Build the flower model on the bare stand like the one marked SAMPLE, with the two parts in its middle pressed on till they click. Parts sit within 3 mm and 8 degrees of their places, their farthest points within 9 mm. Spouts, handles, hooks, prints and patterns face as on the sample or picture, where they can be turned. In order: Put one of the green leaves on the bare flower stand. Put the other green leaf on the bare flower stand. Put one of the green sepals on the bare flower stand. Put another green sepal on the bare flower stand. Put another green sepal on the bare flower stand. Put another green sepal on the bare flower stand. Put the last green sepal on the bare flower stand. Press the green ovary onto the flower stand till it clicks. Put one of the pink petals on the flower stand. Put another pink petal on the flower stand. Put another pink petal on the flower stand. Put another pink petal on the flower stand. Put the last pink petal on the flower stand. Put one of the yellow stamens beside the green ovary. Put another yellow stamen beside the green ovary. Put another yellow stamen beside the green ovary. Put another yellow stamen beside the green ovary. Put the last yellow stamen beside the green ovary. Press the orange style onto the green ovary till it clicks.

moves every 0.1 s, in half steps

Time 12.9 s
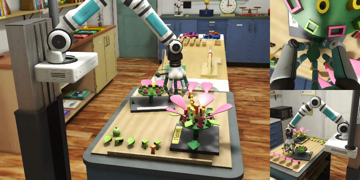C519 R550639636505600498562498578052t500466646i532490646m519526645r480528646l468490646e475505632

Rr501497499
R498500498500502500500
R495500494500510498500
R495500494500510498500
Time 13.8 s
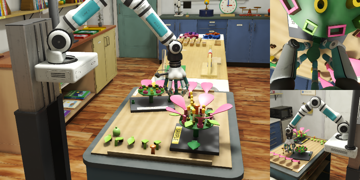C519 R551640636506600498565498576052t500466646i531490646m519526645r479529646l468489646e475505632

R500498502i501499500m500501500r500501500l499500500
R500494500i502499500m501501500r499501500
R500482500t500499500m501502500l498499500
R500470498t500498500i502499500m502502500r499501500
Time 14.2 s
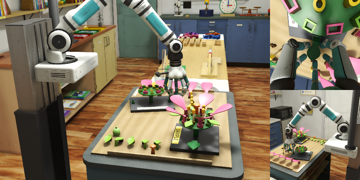C519 R551638637506600498565498576055t500464646i533489646m519527645r479530646l467489646e475504632

R503476490500500502500t500494500i505498500m503505500r497504500l495498500
R506490481501500506500t500491500i509497500m506508501r495507500l491497500
R510498477501500506500t500489500i512496501m508510501r493509500l488496501
R510500477501500506500t500489500i513496501m508511501r492510500l487496501
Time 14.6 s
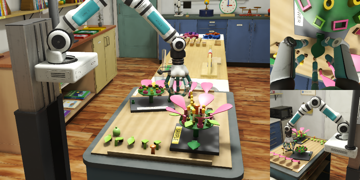C519 R553636633502600498565500576074t500454646i542486646m526535646r473537646l457486646e475505631

R510498477501500506500t500489500i513496500m508511500r492510500l488496500
R508498479501500506500t500492500i510497500m506508500r495507500
R504500485i506498500l495499500
R499498494
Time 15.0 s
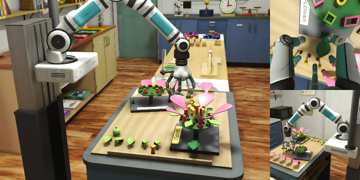C519 R555636630499600498565502576094t500445646i553483647m532544646r467545646l448483646e477507629

hold
hold
R498504498
R498510498
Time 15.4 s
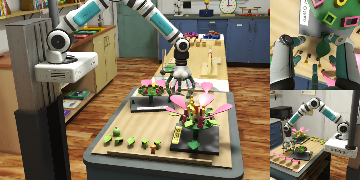C519 R554636630499600498565502576095t500445646i553483646m533545646r467545646l447483647e477507629

R496512498
R492516499
R494516499
R496514498
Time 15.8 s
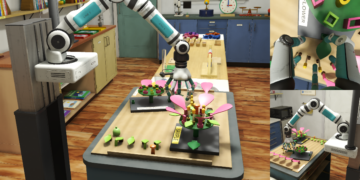C519 R554639630498600498565502576095t500445646i553483646m533545646r467545646l447483647e478509629

R496510498
R496506498
R498500498
R498494498i500500501
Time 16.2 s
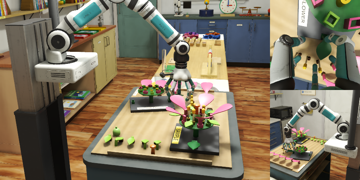C519 R554640630498600499565502576095t500445646i554482646m533545646r467545646l447483647e479509629

R498492498
hold
hold
hold
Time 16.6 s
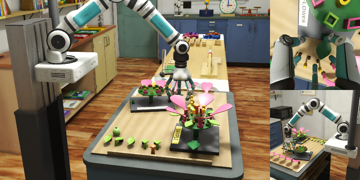C519 R554639630499600498565502576095t500445646i553483647m533545646r467545646l447483647e478508629

R496484498500504500500t500503500i497501500m498497500r502497500l503501500
R498466498500510500500t500507500i494502500m496494500r504494500l507502500
R505456487498532498500t500510500i491503500m494492500r506492500l510503500
R517456468498556498500t500511500i489504500m493491500r507491500l511503500
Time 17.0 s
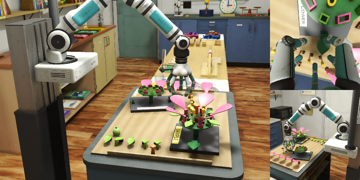C519 R555632628499600497577502564080t500452646i547485647m529539646r472539647l454485647e476506629

R540468437500576498500t500503500i495502499m497496500r503496500l504501500
R561484411500588498500t500510497i485505496m491488496r509488496l514505496
R572494398498594500500t500501500i498501500m499499500r501499500l502501500
R571496396498594500500t500503499i496501499m497496499r503496499l505502499
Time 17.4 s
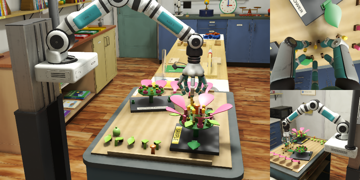C519 R569629609497600498600503503063t500459645i538488646m523531645r477531645l463488645e481513621

R568494400496590498500t500509498i488504497m493490497r507490497l512504497
R564496407496586498500t500499501i502499501m501502501r499502501l498499501
R554514420496586498500m503504502
R541538435496586498500t500494502
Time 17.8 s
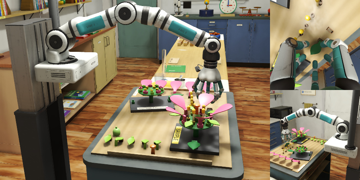C519 R582631591495600497581502441063t500459646i538488646m523532646r477532646l463488646e489531612

R524552459498570498500
R506556481498550498500
R498546496498528498500
R496534500
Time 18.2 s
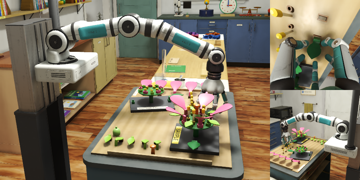C519 R584642587495600498558501418067t500458646i540487647m524534647r476534646l461487647e493545609

R498516500500502500500
hold
hold
R496498498
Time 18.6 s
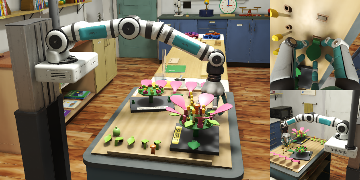C519 R584644587494600498557501418067t500458646i540487647m524534647r476534646l461487647e493547609

Rt500501500i499501500m499499500r500499500l501500500
Rt500504500i495502500m497496500r502496500l504501500
R498500498t500508500i492503500r504494500l505502500
R498500498502500498500t500504500i495501500m497496500r503496500l505502500
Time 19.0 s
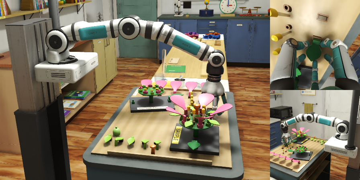C519 R584645587495600498558501418058t500463646i535489647m522531647r478530647l464488647e493547609

Rt500505500i495501500m497495500r503496500l505502500
Rt500499500i500500499m497496500r500501500l505502500
Rt500502499i496501499m499498499r502498499l502501499
R496496498t500503499i495501498m499499499r502497499l502500499
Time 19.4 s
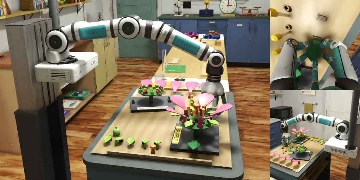C519 R584644587495600498558501418054t500464646i534489647m519527646r479529646l468490647e493547608

R496492498l501500499
R496486498
R498482498
R498478498l502500499
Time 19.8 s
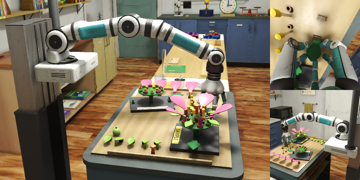C519 R584642587495600498558501418053t500465646i534490646m519526646r479529646l467489646e493545608

R496470498
R488450499500502500500
R478432500500504500500
R459434508500512500500
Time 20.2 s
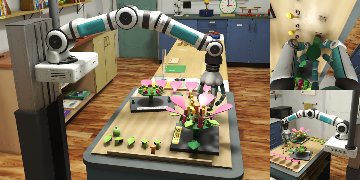C519 R581631587496600498555501417053t500465646i533490646m519526646r480529646l468489646e490536609

R436452519500522502500
R422466524500528502500
R409470530500534500500
R395474533500540500500
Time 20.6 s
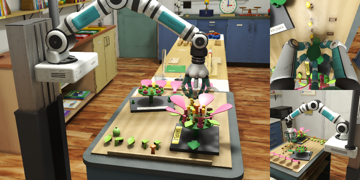C519 R563624593495600499535501406053t500465646i533490646m519526646r479529646l468489646e481514612

R385474538500544502500
R379476539500546502500
R375474539500548502500
R374474542500550502500
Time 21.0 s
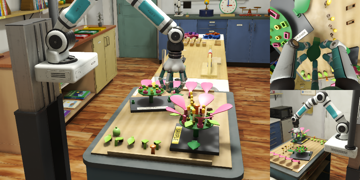C519 R538618601495600501500501400053t500465646i533490646m519526646r479528646l468489646e464495616

R374474542500550502500
R374476540500548502500
R375476539500548504500i497499500r502498499l501501500
R376474541500548504500
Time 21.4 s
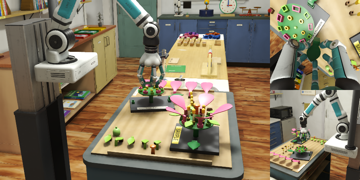C519 R511613611495600502464500407052t500465646i533489646m519526646r480528646l468490646e444482621

R378484545500546502500
R383498549500544502500
R403532555500534502500
R436572559500520502500
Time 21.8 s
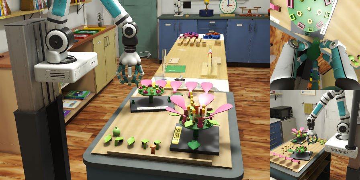C519 R488617622496600503439500420052t500465646i533489647m519526646r480528646l468490646e426476625

R464592558i497501499l501500500
R479588549502502502500
R487568534
R492546515
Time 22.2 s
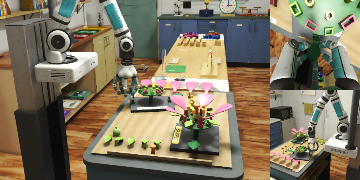C519 R484634631494600503438499422052t500465646i533489647m519526646r480528646l468490646e441480628

R494524505
R496508498
hold
hold
Rr501497499l501499499
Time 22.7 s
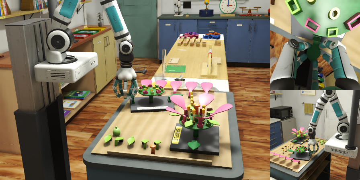C519 R484636632495600504438500422052t500465646i533489647m519526646r480528646l468490646e444482628

R498500498498500502500i497501499
R496502498
R496506498500502502500r501498499l501500500
R496508498
